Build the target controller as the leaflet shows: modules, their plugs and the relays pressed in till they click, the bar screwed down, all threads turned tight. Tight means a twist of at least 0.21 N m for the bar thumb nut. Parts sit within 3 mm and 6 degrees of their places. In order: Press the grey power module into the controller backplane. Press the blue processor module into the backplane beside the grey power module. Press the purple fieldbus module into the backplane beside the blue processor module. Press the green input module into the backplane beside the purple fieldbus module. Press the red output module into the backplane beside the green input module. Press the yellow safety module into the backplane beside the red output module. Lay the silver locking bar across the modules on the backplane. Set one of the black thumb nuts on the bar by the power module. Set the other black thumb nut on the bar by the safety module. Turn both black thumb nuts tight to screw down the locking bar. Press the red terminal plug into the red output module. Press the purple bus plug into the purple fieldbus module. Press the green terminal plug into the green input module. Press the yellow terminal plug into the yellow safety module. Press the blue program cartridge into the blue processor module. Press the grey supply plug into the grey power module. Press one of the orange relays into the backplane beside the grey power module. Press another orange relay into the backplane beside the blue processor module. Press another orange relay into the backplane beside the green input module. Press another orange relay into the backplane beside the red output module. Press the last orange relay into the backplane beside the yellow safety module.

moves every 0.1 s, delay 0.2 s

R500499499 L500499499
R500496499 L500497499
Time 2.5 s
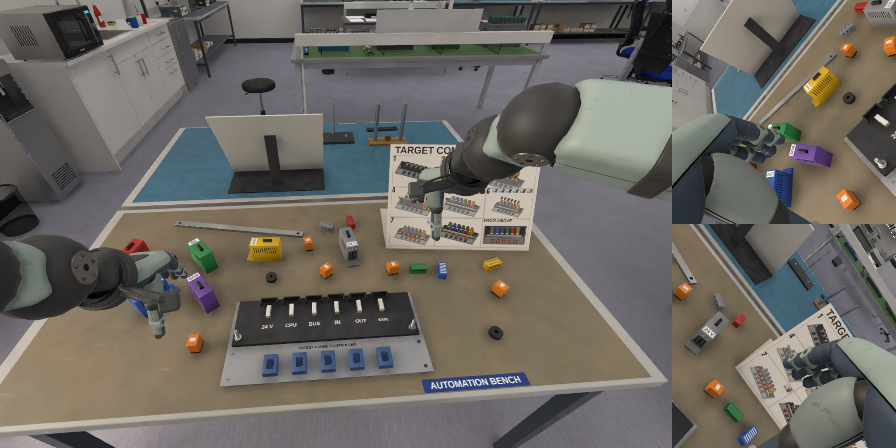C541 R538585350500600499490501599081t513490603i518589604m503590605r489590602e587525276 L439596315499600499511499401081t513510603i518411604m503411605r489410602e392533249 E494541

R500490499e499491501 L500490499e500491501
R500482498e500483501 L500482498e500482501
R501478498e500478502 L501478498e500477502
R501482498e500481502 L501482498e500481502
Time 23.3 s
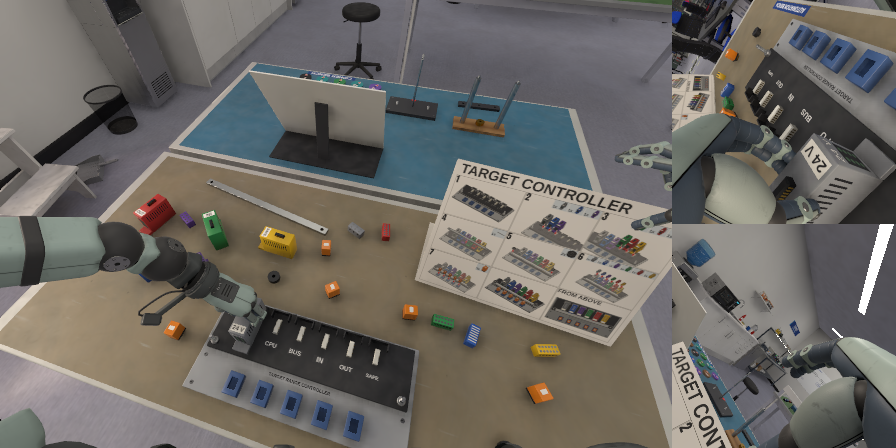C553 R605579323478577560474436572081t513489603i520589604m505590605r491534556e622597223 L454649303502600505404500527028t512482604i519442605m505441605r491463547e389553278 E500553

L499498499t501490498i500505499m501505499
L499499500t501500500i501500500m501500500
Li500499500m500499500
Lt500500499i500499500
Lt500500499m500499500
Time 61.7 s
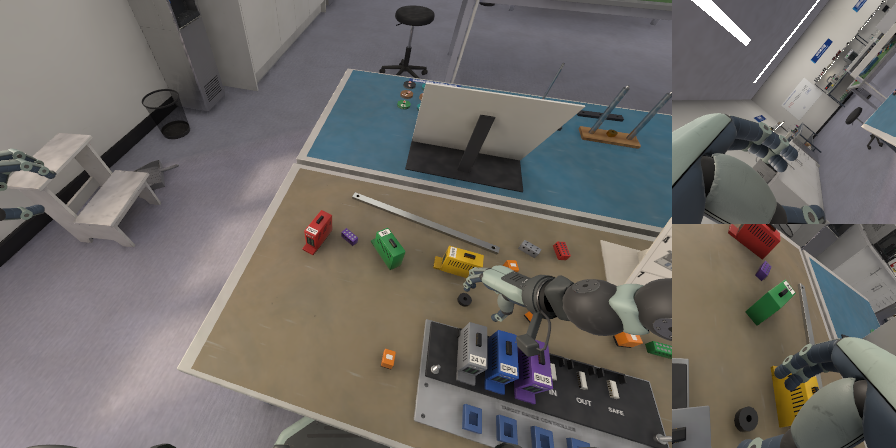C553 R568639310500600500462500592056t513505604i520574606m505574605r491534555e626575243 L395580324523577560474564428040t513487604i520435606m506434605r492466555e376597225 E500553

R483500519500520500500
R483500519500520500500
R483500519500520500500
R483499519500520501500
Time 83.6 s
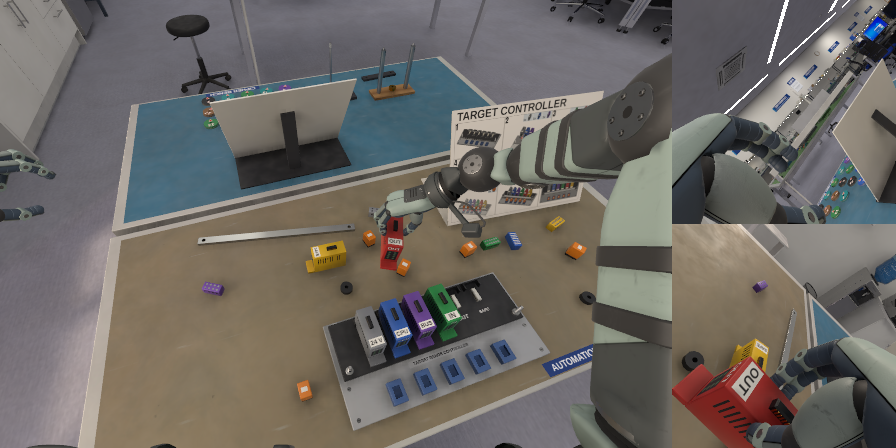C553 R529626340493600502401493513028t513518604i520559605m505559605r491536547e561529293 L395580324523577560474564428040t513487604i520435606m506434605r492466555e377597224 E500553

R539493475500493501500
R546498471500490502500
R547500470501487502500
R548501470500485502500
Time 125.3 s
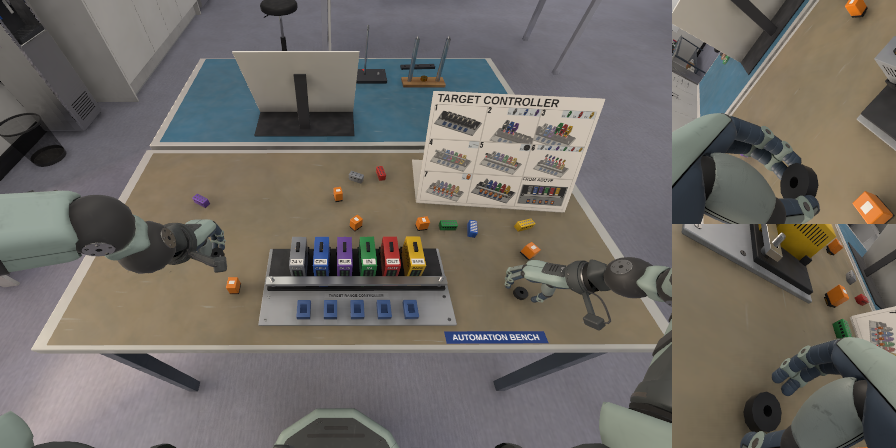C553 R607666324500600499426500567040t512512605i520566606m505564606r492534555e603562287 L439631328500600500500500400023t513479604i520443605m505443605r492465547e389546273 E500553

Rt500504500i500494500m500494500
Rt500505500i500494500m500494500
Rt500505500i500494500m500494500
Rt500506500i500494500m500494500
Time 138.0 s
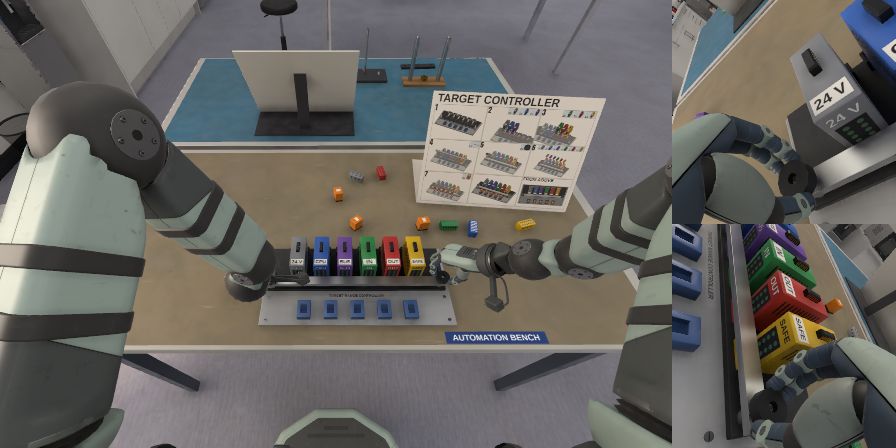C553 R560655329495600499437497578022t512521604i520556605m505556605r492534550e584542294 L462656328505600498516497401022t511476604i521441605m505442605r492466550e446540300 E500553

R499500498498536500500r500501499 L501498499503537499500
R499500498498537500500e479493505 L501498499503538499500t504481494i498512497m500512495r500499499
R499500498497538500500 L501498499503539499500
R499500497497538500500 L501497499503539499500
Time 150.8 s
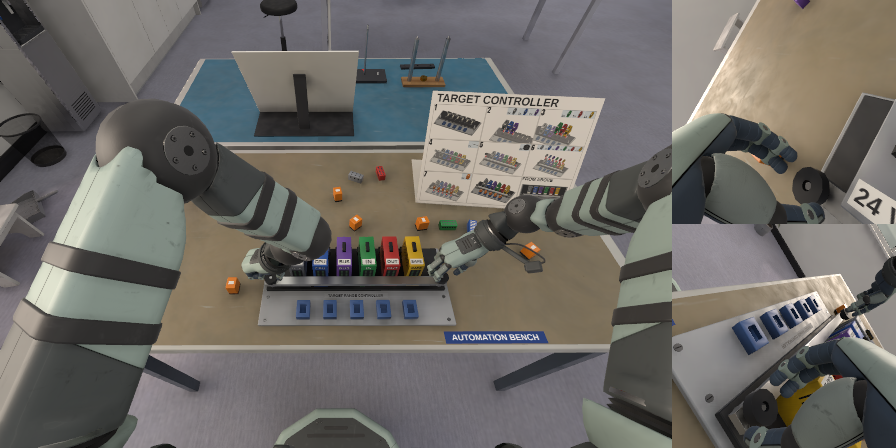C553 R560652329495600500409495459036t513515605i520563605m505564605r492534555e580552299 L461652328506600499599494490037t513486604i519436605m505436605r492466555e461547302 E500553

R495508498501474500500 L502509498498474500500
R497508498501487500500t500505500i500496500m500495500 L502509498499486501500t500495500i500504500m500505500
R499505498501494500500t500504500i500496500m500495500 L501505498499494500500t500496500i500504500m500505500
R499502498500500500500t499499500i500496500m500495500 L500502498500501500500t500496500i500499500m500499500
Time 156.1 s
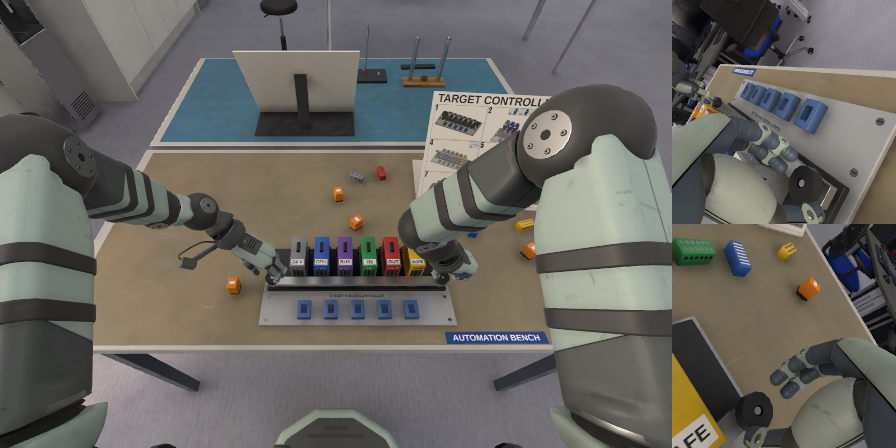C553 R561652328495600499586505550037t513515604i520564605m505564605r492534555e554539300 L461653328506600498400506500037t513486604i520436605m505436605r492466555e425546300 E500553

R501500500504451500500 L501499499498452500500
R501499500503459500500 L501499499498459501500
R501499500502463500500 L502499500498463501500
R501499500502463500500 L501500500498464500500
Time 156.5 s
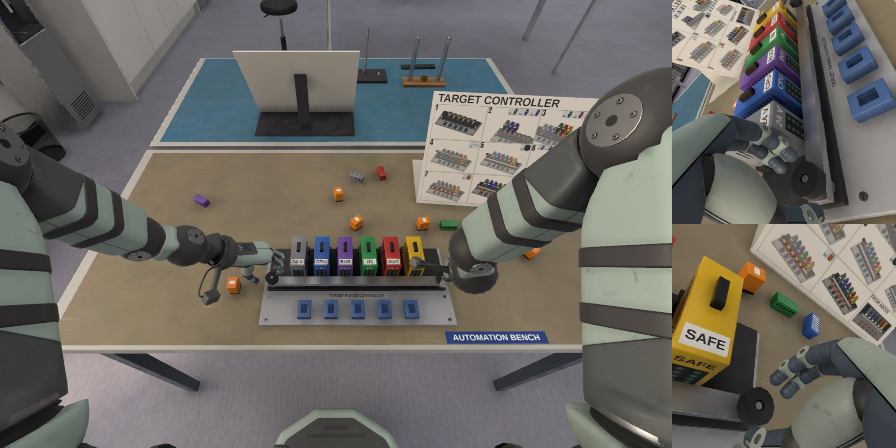C553 R561652328495600499540503592037t513514604i520564605m505564605r492533555e569536296 L461653328506600499420504441037t513486604i520436605m505436605r492466555e421541296 E500553

R501499500503463501500 L501500500498463500500e512496502
R500499500503462501500 L501500499497463500500e510498503
R500499500503462500500 L500499499498463500500e511501505
R499499500503463500500 L499500499498464500500
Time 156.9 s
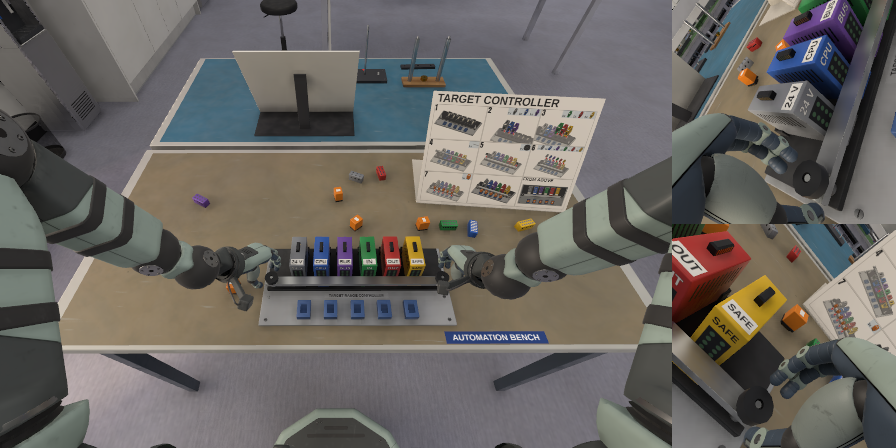C553 R561652328495600499489501599037t513514604i520564605m505564605r492533555e589539289 L461653328506600498461501408037t513486604i520436605m505436605r492466555e425539297 E500553

R499499499502464500500 L499500500498464500500e545499509
R500499499502463500500 L500500500497463501500
R500500499503462500500 L500500500497461501500e548506507
R499499499503460500500 L500499499498459501500
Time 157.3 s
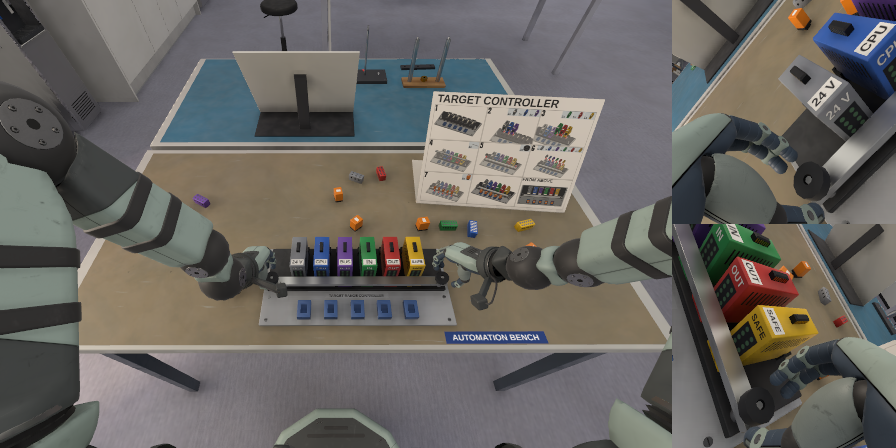C553 R561652329495600499440498580037t513514604i520564605m505564605r492533555e594542287 L461653328507600499511498401037t513486604i520436605m505436605r492466555e441539300 E500553

R499499499503453499500 L498500499497452500500
R499499499503447499500 L498500499497447500500
R498500499502444500500 L498500500497443501500
R497500499502445500500 L500500500496444501500
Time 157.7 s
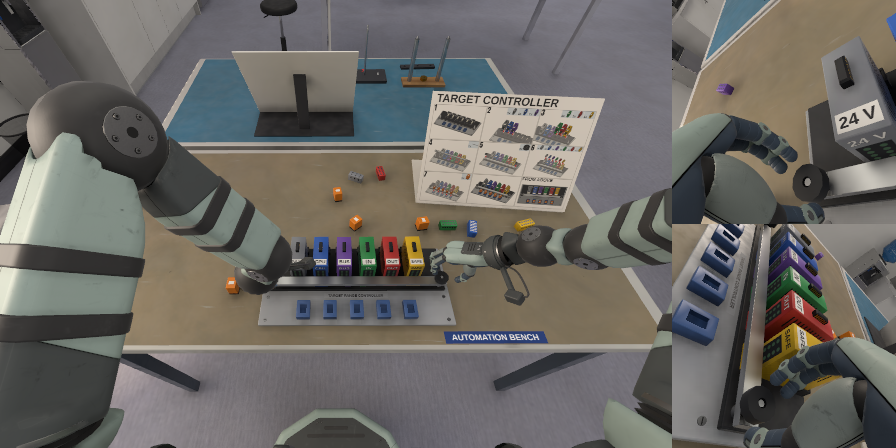C553 R561652329495600500405495530037t513514604i520564605m505564605r492533555e589546292 L461653328506600498567495426037t513486604i520436605m505436605r492466555e455542301 E500553

R497499498503443500500 L500500499496443500500
R496499498503445500500t500501500m501499500 L500500498496445500500t500499500i500501500m500501500
R495503498502458499500t500505500i500496500m501495500 L501504498497457500500t500496500i500504500m500505500
R495508498501473499500 L503508498498473500500i500504500
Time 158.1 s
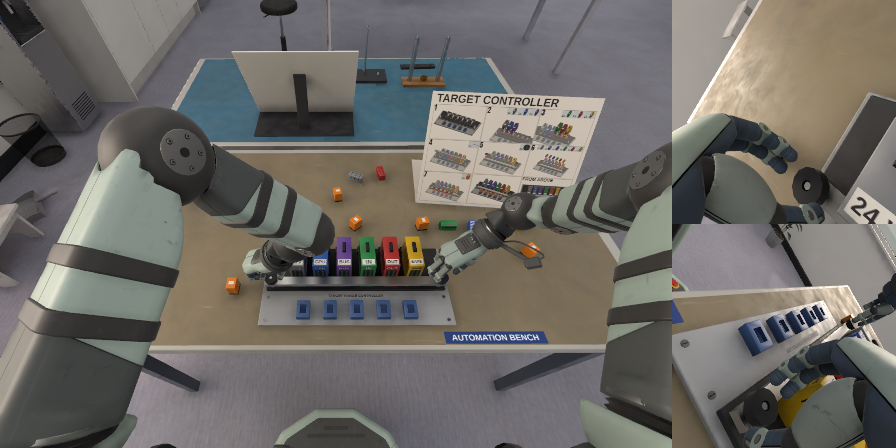C553 R560653329494600500413495452037t513514604i520564605m505564605r492533555e577554301 L461653328506600499600494497037t513486604i520436605m505436605r492466555e459550303 E500553

R497508497501485500500i500496500m500495500 L502509498499485500500t500496500i500504500m500505500
R499505498500493500500t500504500i500496500m500495500 L500506498500493500500t500497500i500504500m500505500
R499503498500500500500t500499500i500496500m500495500 L500503499500500500500t500497500i500499500m500505500
R499501498500507500500i500496500m500499500 L500501499500507500500t500497500i500499500m501500500
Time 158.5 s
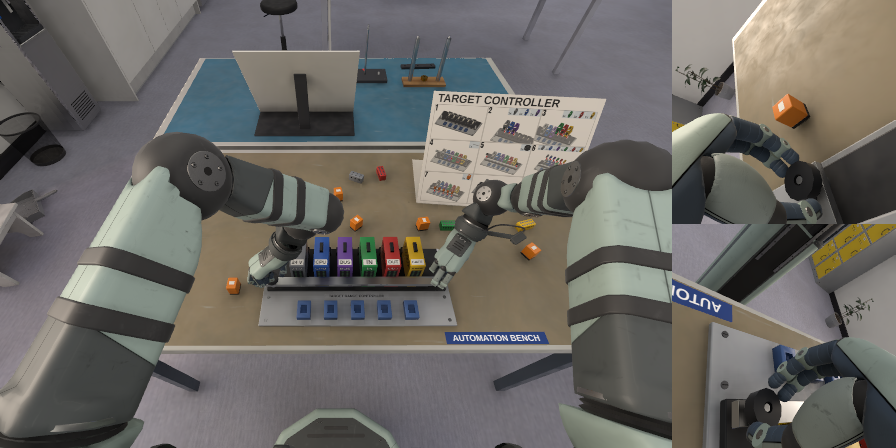C553 R559656328495600499436496423027t513519604i520559605m506558605r492533555e572558304 L463656328506600499594495534029t513481604i520440605m505441605r492466555e460557305 E500553

R500500498499525500500i500496500 L500500499502525500500t500497500
R500500499498544500500i500496500m500501500 L500500499503545499500t500497500
R500499499497555500500t501505499i499500500m500497499 L500499499504555500500t500499500i500501500m500503499
R500498499497558500500t501513498i498496499m499493498r500501498 L500499498504558500500t500494499i500504499m499507498r500500499
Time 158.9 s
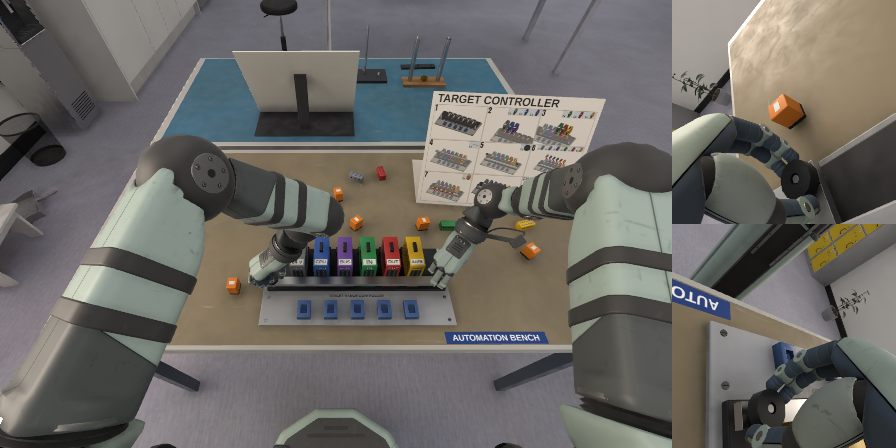C553 R559656328495600499415495448027t512517604i521556605m506557606r492533555e578556301 L463656328506600499600494501027t513479604i520438605m506440606r492466555e461553304 E500553

R499498500497558500500t502521495i498492497m499488496r500500497 L500499499504558499500t500489497i499507499m499510497r500500497
R499499500497557500500t502521494i498489497m499487495 L500499500504557499500t501485495i499509498m500510496
R499499500497553500500t502519495i499489497r500500498 L501499500504553499500t501484495i499510498m500511496
R500499500498548500500t502515496i499492498m500490496r500500498e515491485 L501499500504547499500t502483494i499510498m500511496r500500498
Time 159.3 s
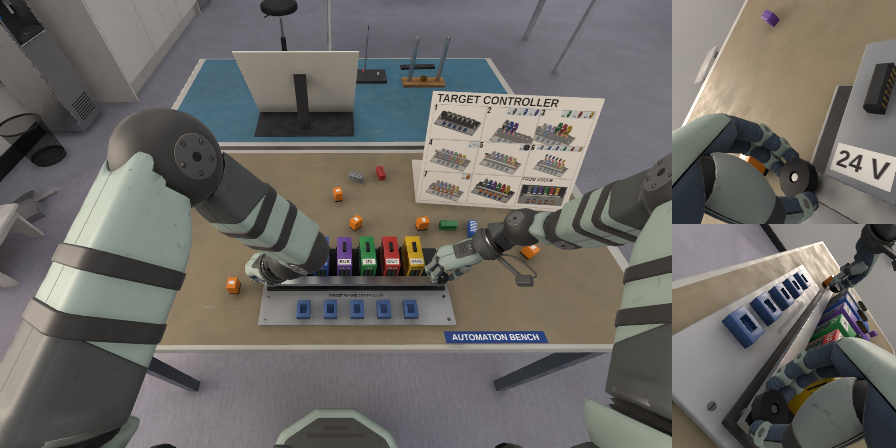C553 R559656329495600499402495518023t512520604i520555605m505557606r492534553e589548294 L462656328505600498575495435024t513476604i520439605m504442606r492466553e459544301 E500553

R500499500498544500500r500500498 L501499500503544499500t502482494i499511498m500512496r500500498e463491499
R500499499498539500500i499493498m500490497r500500498 L501499500503539499500r500500498
R501499499498536500500t502516496i499492498r500500498 L502498500503537499500i499511497r500500498
R501499498499535500500t502519495i499491497m499488496r500501498 L502498500502536499500
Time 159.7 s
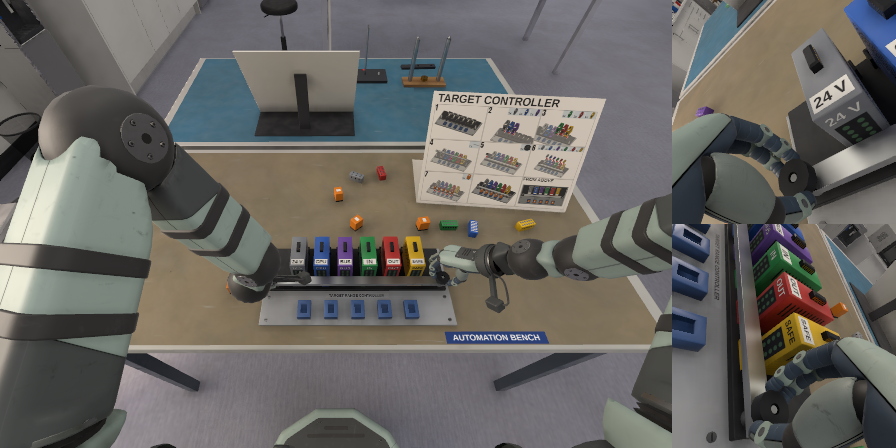C553 R559656329495600499435497576023t512520604i520555605m505556605r492534551e594545289 L462656328505600498519497402022t513476604i520440605m504442605r492466551e446541301 E500553

R500500498498536499500t502521494i498490497m499487495r500501498 L502498500502537499500r500500498
R500500498497537500500t503522493i498489496e479495511 L502498500503538499500
R501500497497538500500t503521493m500486494r500501499 L502498499504538498500
R501500497498537500500r500501499 L502497499503538498500r500499499
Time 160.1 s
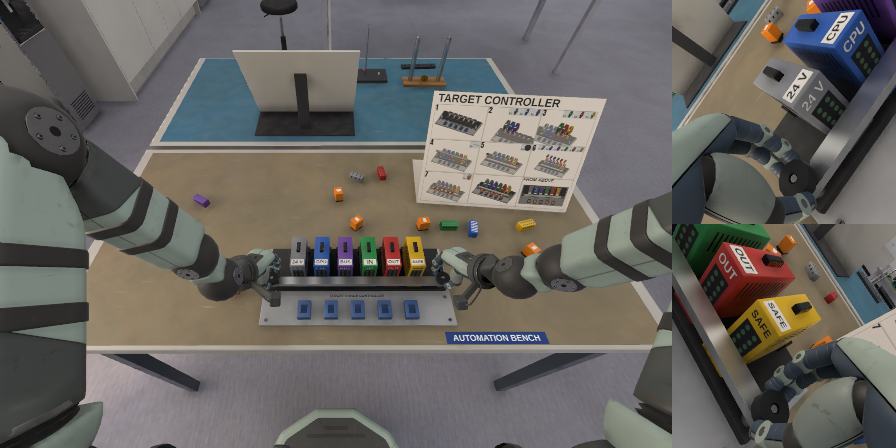C553 R560656329495600499487500599022t512521604i520555605m505557606r492535548e589542290 L462657327504600498462500408022t512476604i520441605m504442606r492466549e427542298 E500553

R500500497497536499500 L502498499503538499500
R500500497497536500500 L502498499503538499500
R500500496497540500500 L502498498503540499500
R500500496497545500500 L502498498503545499500i498509498r500499499
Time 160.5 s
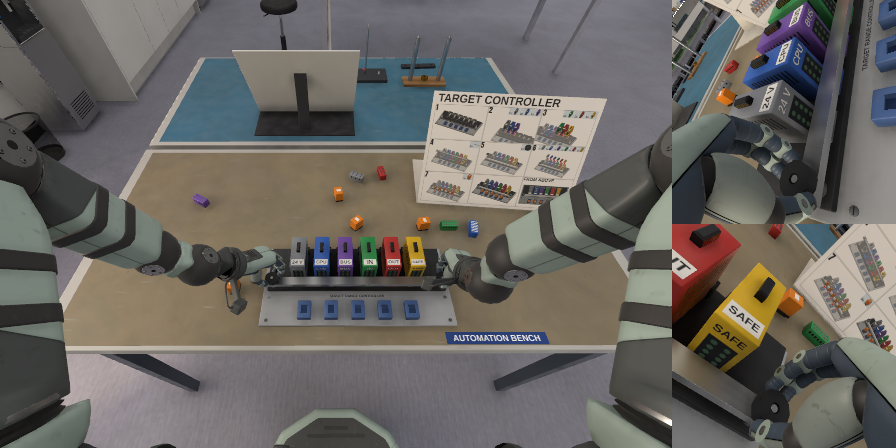C553 R560656328495600499533502594022t512521604i520555605m506557606r492536547e571540297 L462657327505600499424503435022t512477604i520441605m504443606r492465548e421545297 E500553

R500500497496550500500 L502498498503550499500
R499500497496554500500 L501498497503554499500
R499500496496557500500 L501498497503558500500
R499500496496558500500 L501498497503559500500
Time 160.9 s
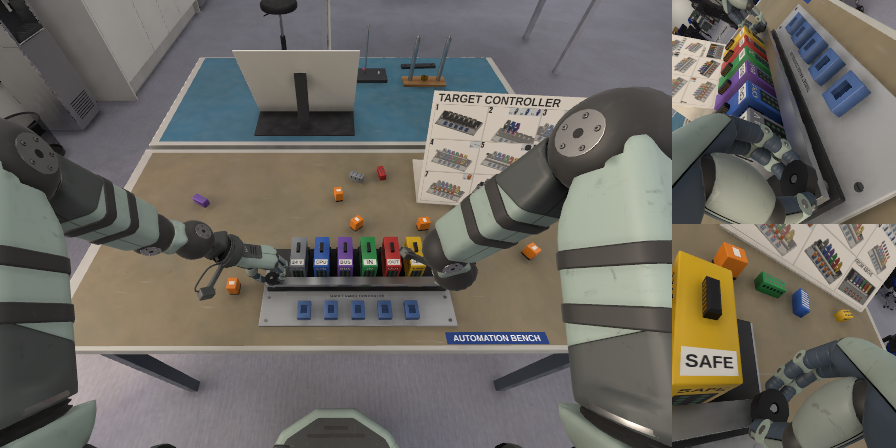C553 R560656329495600500583504556022t513521604i520555605m506557605r492536547e556544302 L462656328506600500400506494022t513477604i520441605m504443606r492464547e426549301 E500553

R499500497496558501500 L501498497503558500500
R498500497496559501500 L501498496503559500500
R498500497496558501500 L500498496503558501500
R498500497497559502500 L500499496503559501500
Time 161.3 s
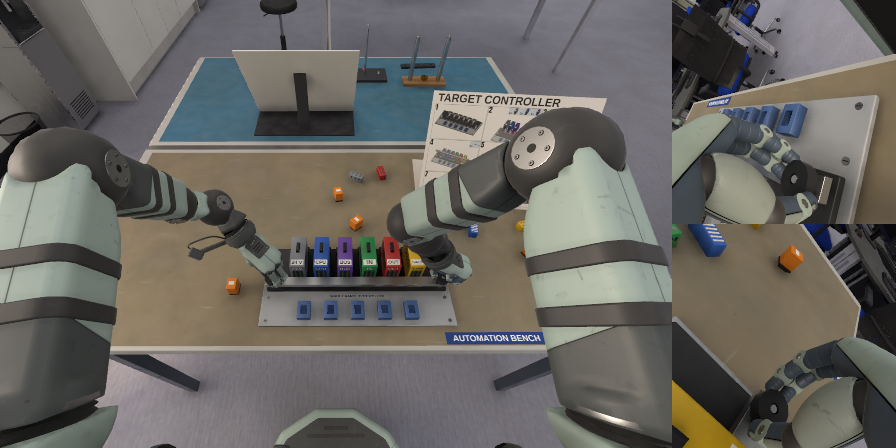C553 R560656328496600500594504467022t513520604i520555605m506556605r492536547e553552304 L463656328506600500435504576022t513477604i519441605m504443606r492464547e439557306 E500553

R498500498498550502500e505524506 L500499496502551501500
R497500498498535501500 L499498496501537501500
R497499499499520501500 L498499497500521501500
L498499497500509500500
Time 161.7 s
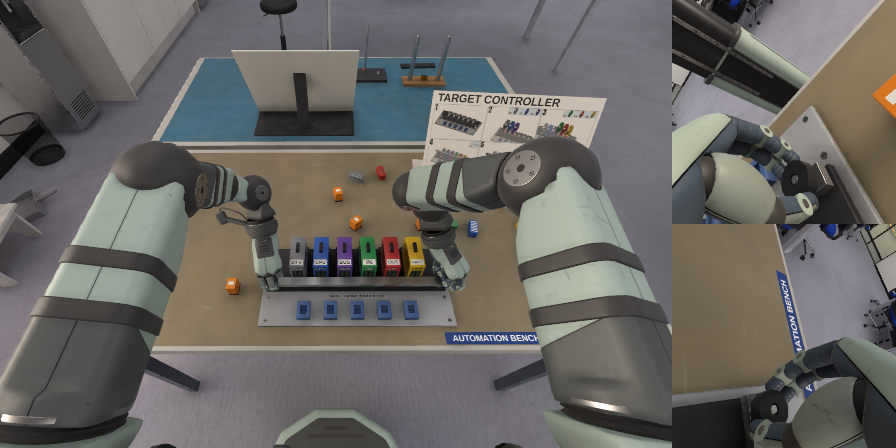C553 R560656328495600500554502416022t513520604i520554605m506556605r492536547e556561307 L462657328506600500495501600022t514478604i519441605m504444606r492464547e457561306 E500553

R497499499500502501500
Lt500479493m501509496
hold
Rt500512497i499495499m499493498 Lt500488497i500505499m500505498
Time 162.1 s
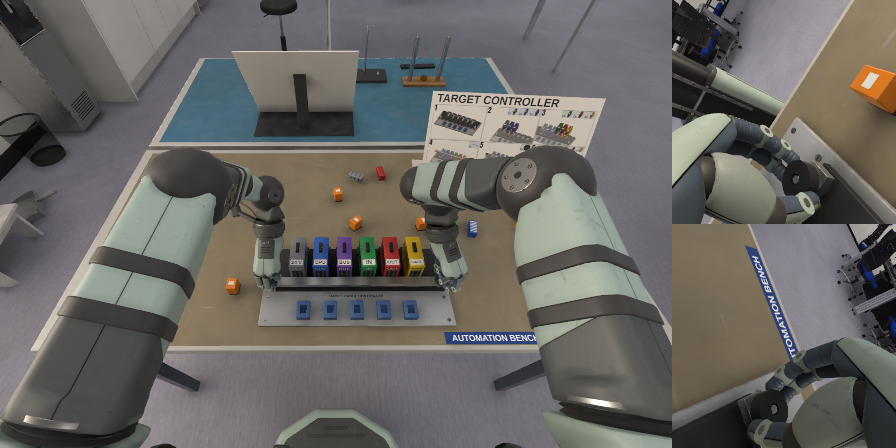C553 R560656328495600499542501409022t513520604i520555605m506556605r492536547e557562307 L463657328507600499508500600022t515478604i519441605m504444605r492464547e459561306 E500553

R497499499501498501500t500501500i500499500m500499500 L498498497499499501500t500499500i500501500m499501500
R498496499501494501500t500499500i500501500m500501500 L497495497499496501500t500501500i500499500m499500500
R500490498501489500500 L495489498499490501500m500499500
R501487498501477500500t500499500 L493487499499478501500t500499500i500498500m500498500
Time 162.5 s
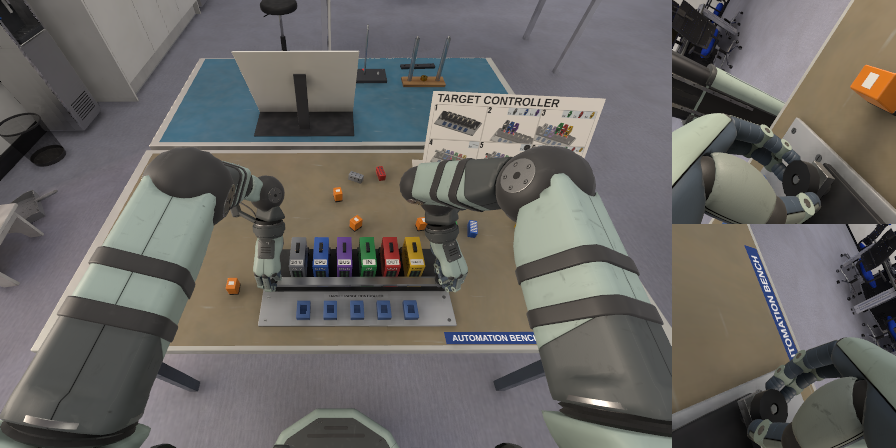C553 R560656328495600499545502411025t513519605i521556605m506557606r492536547e557561307 L463656328507600499506501600026t515481605i520441605m504444606r492464547e458561306 E500553

R502491498502461500500i500501500m500501500 L494492498498461500500t500500499
R501497498503448500500t500496500i500505500m500505500r500499503e485474493 L496497498497448500500t499504500i500495500m500494500r500501503
R500499499503445500500t500495500i500507500m500507500r500499504 L497499499496445500500t499506500i500495500m501493500r500501504
R500499499503444500500t499497500r500499505 L498499499496443500500t499505500r500501504
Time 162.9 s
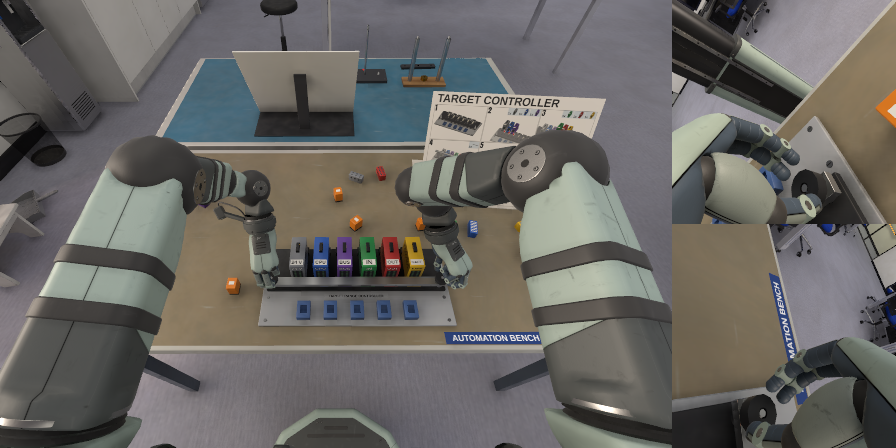C553 R561653328495600499582504443028t513518605i521558605m506559606r492535548e554552305 L461653328506600499458503591028t514481604i520439605m504441606r492464547e445556306 E500553

R501499498503444500500i499504500r500499505 L499499498497444500500t499503500i500499500r500501505e459484488
R501499498504445500500r500499504 L501499498497445500500i500501500r500501505
R501499499504444501500 L501499498497444500500
R501500499503444501500 L501499499497444500500
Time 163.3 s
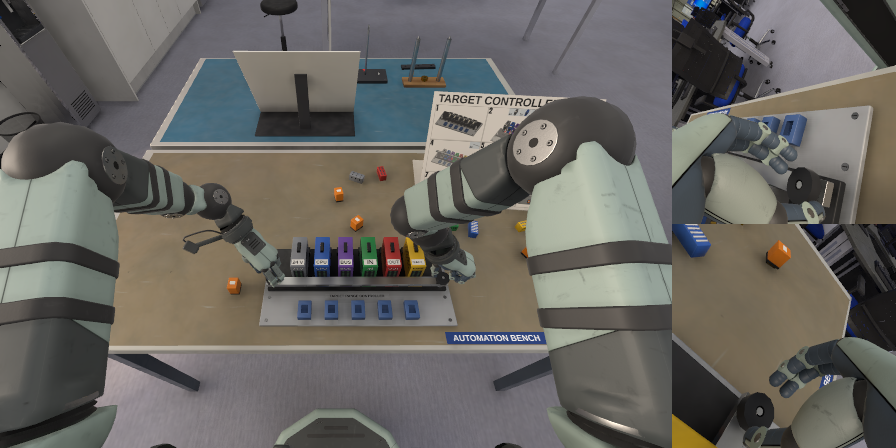C553 R561653328495600499599505511037t513514605i520563605m506564605r492534553e551542301 L461653328506600499409506541038t513485604i520435605m505436606r492466552e428549302 E500553

R501500499503444500500 L501499500497444500500
R501499500504448500500e537491492 L502499500497448500500
R501499500504455501500 L501499500497455500500
R501499500503461500500 L501499500498461500500
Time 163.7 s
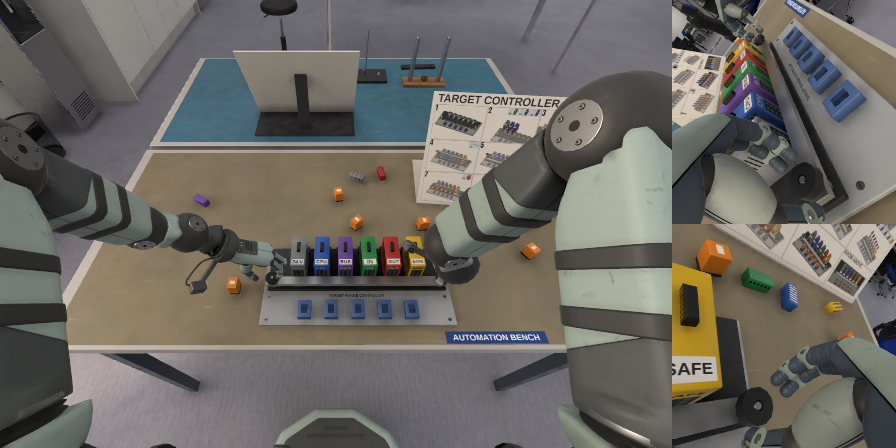C553 R561653328495600499554504584037t512514605i520564605m506564605r492534555e561537298 L461653328506600499411505455038t513486604i520436605m505435606r492466555e420543297 E500553

R501500500502463500500 L501499500498464500500
R501499500502463500500 L501500499498464500500
R500499500503463500500 L501500499498463501500e515496503
R500498500503462500500 L501500499497463501500e517498504
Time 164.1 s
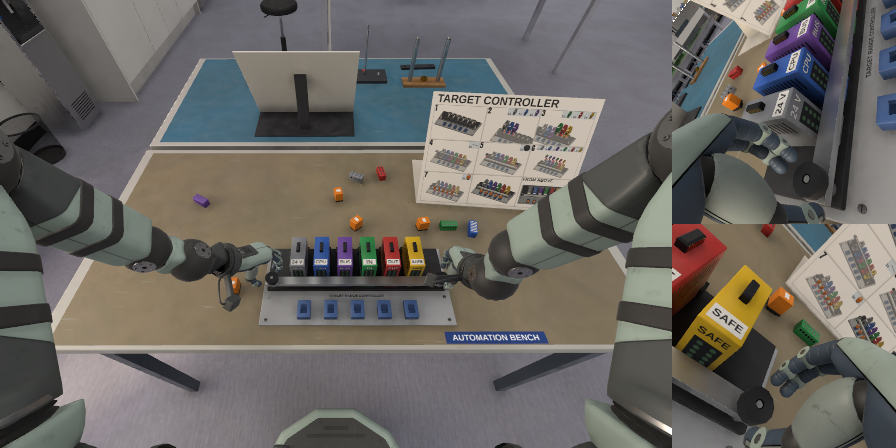C553 R561653328495600498503502600037t512514605i520564605m506564605r492534555e582537292 L461653328506600498448502415038t513486604i520436605m505435606r492466555e422540296 E500553

R500499500503463500500 L500499500498464500500
R499499500503463500500 L500500499498464500500
R499500500502463500500 L500500499498464500500
R500500500502463500500 L500500500498462500500e551503507
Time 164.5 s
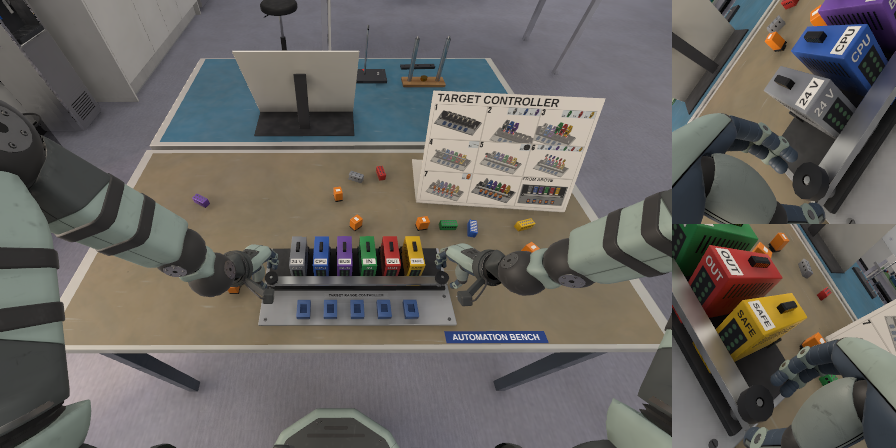C553 R561652329495600500452498588037t512514605i520564605m506564605r492534555e593541287 L461653328506600498496499400038t513486604i520436605m505435606r492466555e434538299 E500553

R500499499502461500500 L499500500497460501500
R499499498502458500500 L499500499497456501500e537510504
R498499499503452500500 L498499499497451500500
R498499499503446500500 L498500500497445500500
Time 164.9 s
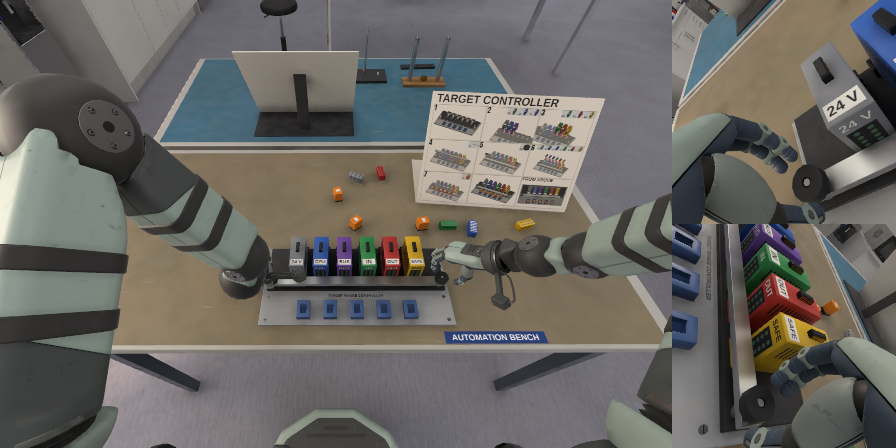C553 R561653329495600499417496556037t512514605i520564605m506564605r492534555e592544289 L461653328506600498543496410038t513486604i520436605m505435606r492466555e452540300 E500553

R498499499503443500500 L499500500497443501500
R498500498503443499500 L500500499496443501500
R497499498503443499500 L500499499496443500500
R496501498502449500500t500503500i500498501m500497500 L500501498496449500500t499497500i500503500m500504499
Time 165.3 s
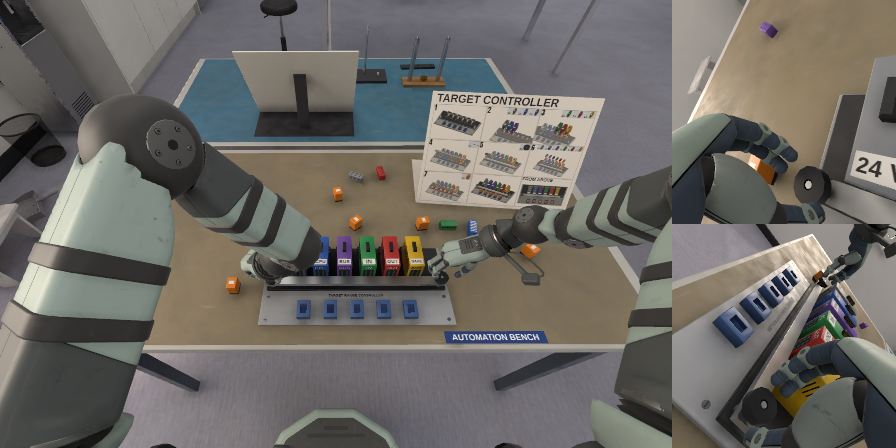C553 R561653329494600500402494483037t512514605i520564605m506564605r492534555e583551298 L461653328506600499593494465038t513486604i520436605m505435606r492466555e459546302 E500553

R495505498501464500500t500506500i500496501m500495500 L502506498497464500500t499495500i500505500m500506499
R495509497501479500500m500495500 L503509498499478500500
R498507497501489500500t500505500i500494500m500495500 L502508498500488500500t500496500i500505500m500505500
R499504498t500499500i500493500m500495500 L500505498t500496500i500499500m500499500
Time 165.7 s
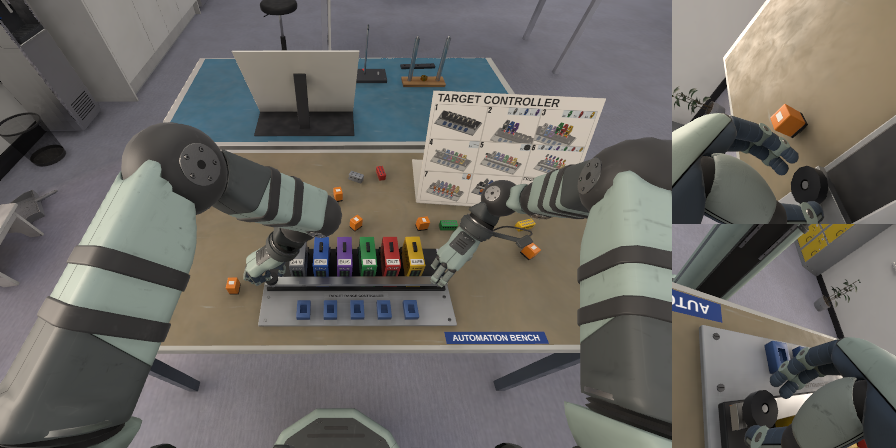C553 R560654329494600499431496428031t512518605i520562606m506561605r492534555e573557303 L463654328506600499596495527031t512483604i520439605m505440605r492466555e461555304 E500553

R499502499500502499500i500493500m500495500 L500502499500502500500i500499500m500499500
R499501498499513499500t500501500i500497500m500499500 L500501499501514500500t500496500
R500500499498533500500t501514497i499494498m499495498 L499500499502533500500t500496500i500501500
R500499499498549500500t503528491i499489495m499490495r500500498 L500499499503549500500t500498500i500502500m500501500
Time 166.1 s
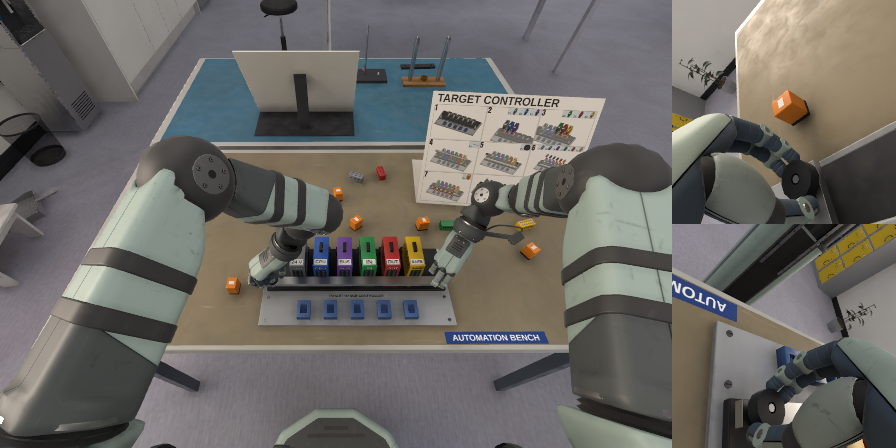C553 R559656329495600499434496425026t512517605i520556606m506556606r492534555e573558304 L463656328506600499595495531027t512479604i520439605m505440605r492466555e462556305 E500553

R500499499498555500500t505537484i498482493m499484492 L500499498504555500500t501485495i499509498m500508497r500500499
R499499498497556500500r500500497 L499499498504556499500t503473489i498515496m500515495r500500497
R499498498497556501500t507535485i497481493m500483492e529483478 L499499499504556499500t504468485i498519494m499518493
R498498499497555500500r500500498 L499499499504555499500t503469485i498519494
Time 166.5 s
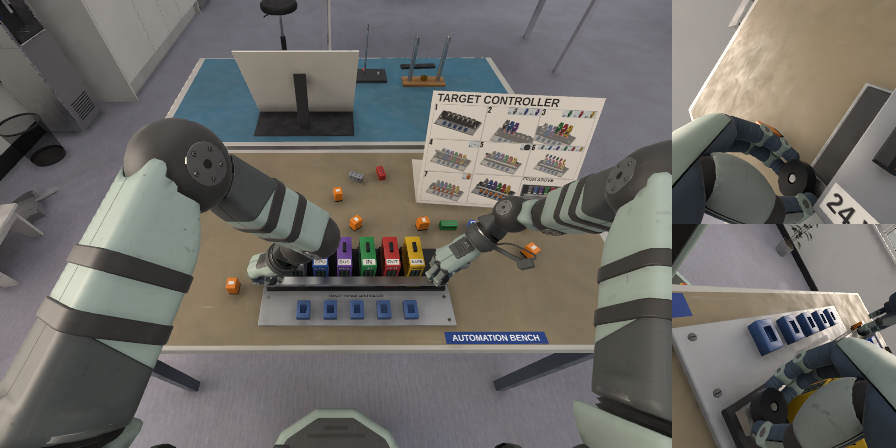C553 R559656329495600500401495484021t510522604i521555605m505556605r492534553e585552297 L462656328505600499593495464024t513476604i520439605m505440605r492466555e461547302 E500553

R498499499497554500500m499482492r500500498 L500499500504553499500i498519494m500517493r500500498
R499499498497551500500 L500499500504551499500t503469485r500500498e470489499
R499498498498545501500t510535484i495483493r500500498 L500499500504545499500r500500498
R499499498498538500500 L501498500503538499500
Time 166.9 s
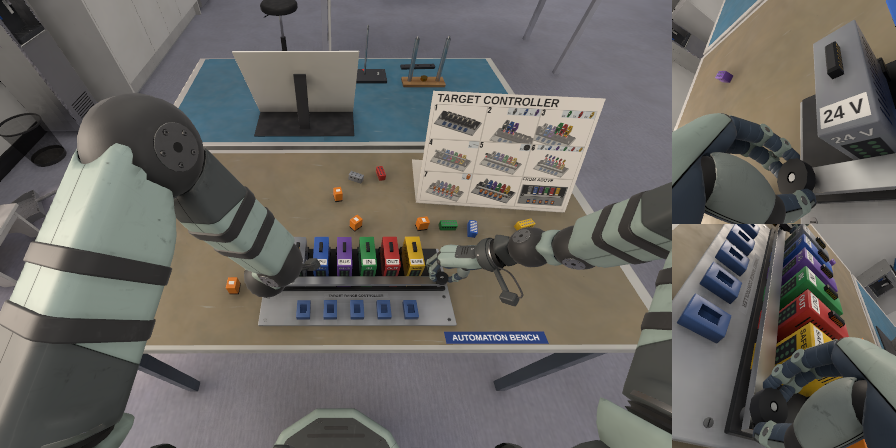C553 R559657329495600499419496558021t509521604i523554605m507556605r492534551e593546290 L462657328506600498541496409022t513475604i520440605m504441605r492466552e453541301 E500553

R499499498498536500500 L501498500503536500500r500500498
R499499498498536500500t511535484i495482493r500501498 L501498500503536500500
R499499497498537500500e485496508 L501498500503538499500
R499499497497536500500 L501498500503538499500r500499499
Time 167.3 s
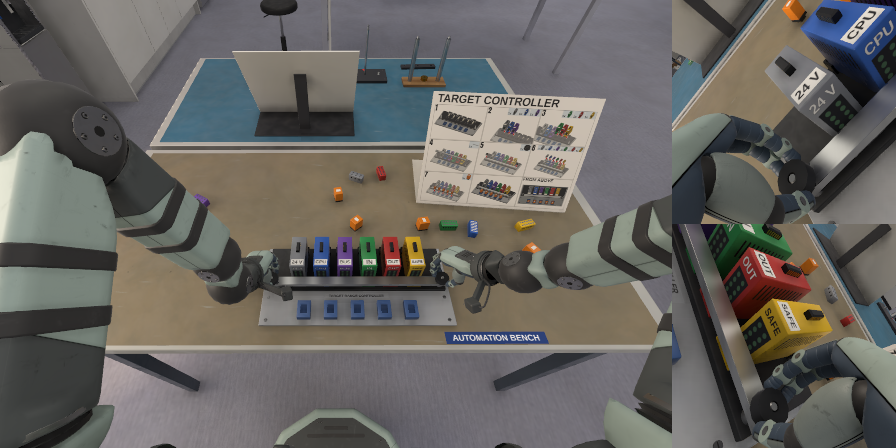C553 R560657329495600500469499595021t511521604i521555605m506556605r492534549e591543290 L462657327505600498481499402022t512475604i521441605m505441605r492466549e435541300 E500553

R498499497498530501500 L502497500503532499500
R498499497499524501500t505535484i498479492m499483493r500501499 L502497500503525499500
R497500497498523500500 L502497500503524499500r500499499
R497500497497526500500 L502497499502527499500
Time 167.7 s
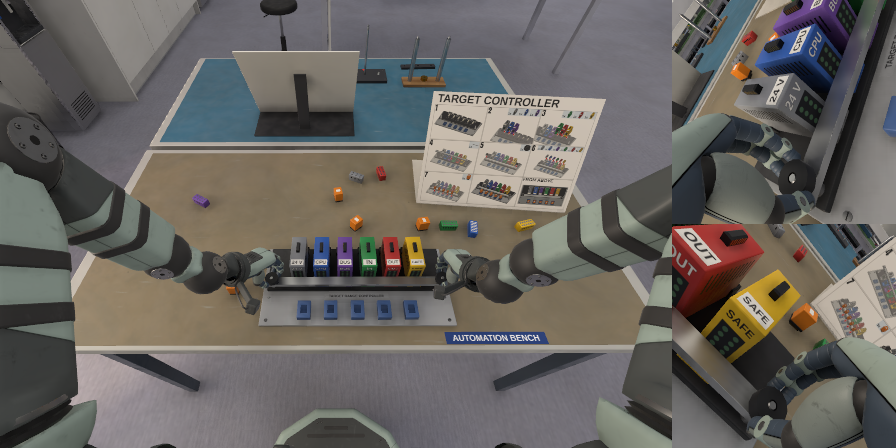C553 R560656328495600500513500599022t515521604i518557606m504555605r492535547e582541294 L462657327505600498440501420022t512475604i521441605m505441605r492465548e425543298 E500553

R498499497497528500500 L502497499502529499500
R498499497498529500500t503534484m502485493r500501500 L502497499502530499500
R498499497498530500500 L502497499502530499500
R498499498498530500500 L502497498502530499500
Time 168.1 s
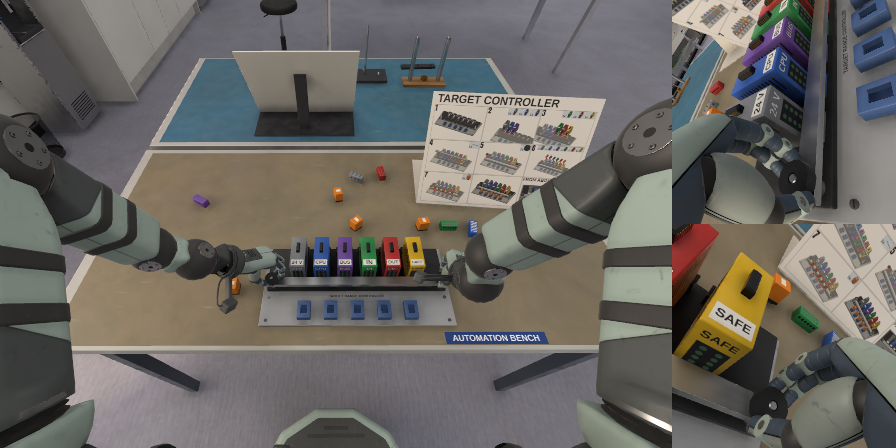C553 R560656328495600500544503590021t515522604i518557606m503554605r492536547e566542299 L462657327505600498417503445022t512475604i521441605m505441605r492464547e423545298 E500553

R497499498498530501500t502534484i499479492 L502497498502530499500
R497499498498529501500 L502497498502530499500
R498500498498529501500 L502497498502530499500
R498499498498528500500 L502497497502528499500
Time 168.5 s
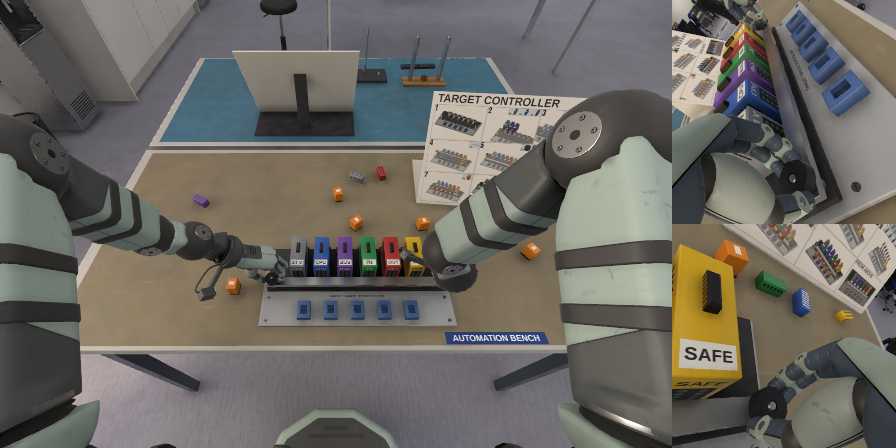C553 R560656328495600500580504559022t513522604i519556606m506556605r492536547e557544301 L462657328505600499401505490022t512475604i521441605m505441605r492464547e426548301 E500553

R498499497498520500500 L502497497501519499500
L502497497500508499500
R498499497
hold
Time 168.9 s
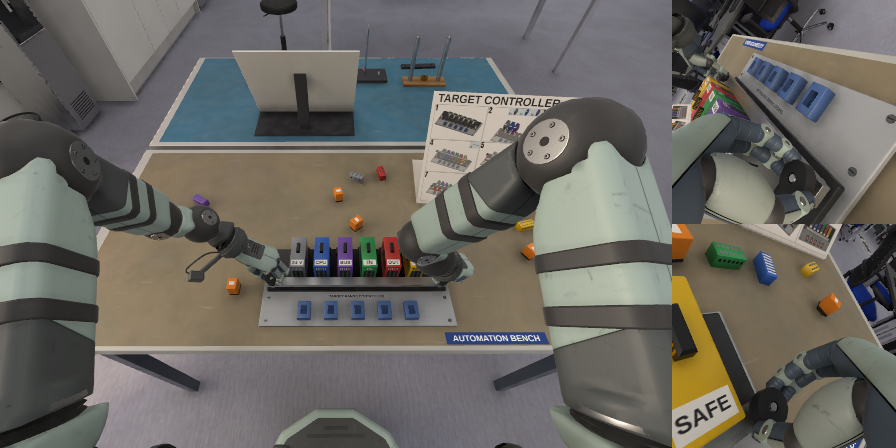C553 R560656328496600500593504535022t509522604i520556605m507556605r492536547e554546302 L462657328505600499401505516022t512475604i521441605m505441605r492464547e429551302 E500553

R498499497499502501500 L502497497499503499500t505469485m499518492r499499499
R498499497498513501500t509534484 L502498497501521499500
R498499497498525501500 L502498497502540499500
R498500497498521501500 L502498497501535500500
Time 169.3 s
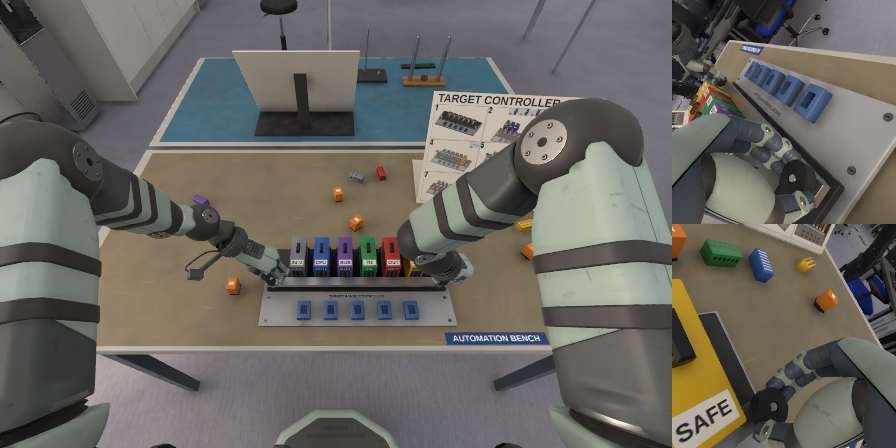C553 R560656328496600500594504533022t509522604i520556605m507556605r492536547e553546302 L462657328505600499402505521021t513475604i521441605m504441605r491464547e430552303 E500553

R498499497499510501500 L501498496500516500500
R498499497t511535484m498482492
hold
R498499497499502501500 L500498495499503500500t499468485i497519494m502515493
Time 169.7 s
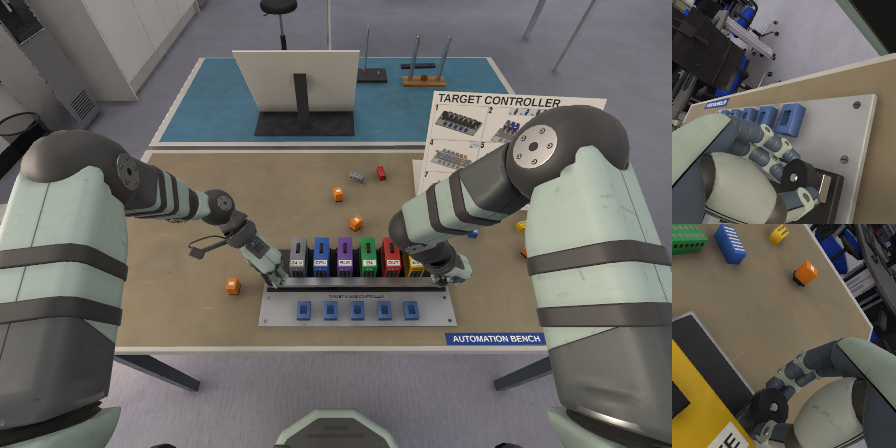C553 R560656328496600500599504510022t508522604i520555605m507556605r492536547e552548303 L462657328506600500417505555021t517475604i520441605m503443605r491463546e435555304 E500553

R498499497498513502500 L501498495500521500500
R498499498498525502500t512535483 L501498495502540500500
R498499498498522501500 L500498495501535500500
R498499497499511501500 L500498495t498468485
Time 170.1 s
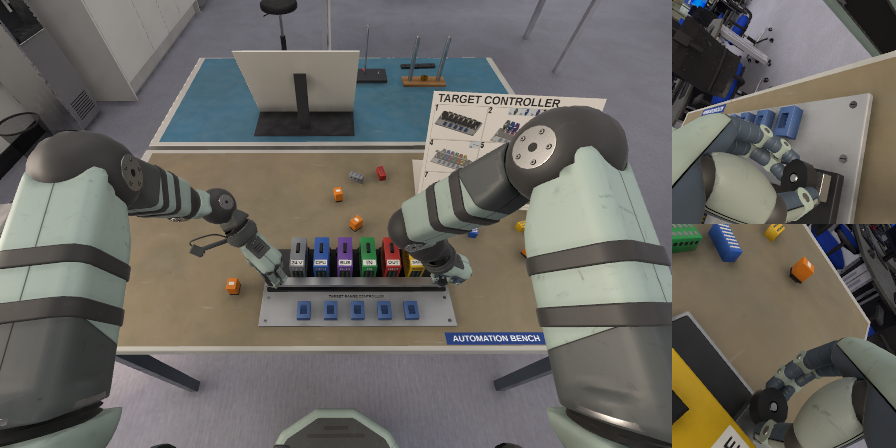C553 R560656328495600500600505499022t509521604i520555605m507556605r492536547e553549304 L462657328506600500429504570021t516475604i519440605m504443605r491463546e440558306 E500553

L499498495499504500500
Rt514536483i497482493 Lt495468484i499518494
hold
R497499497500502501500 L499498495499503501500t494468484
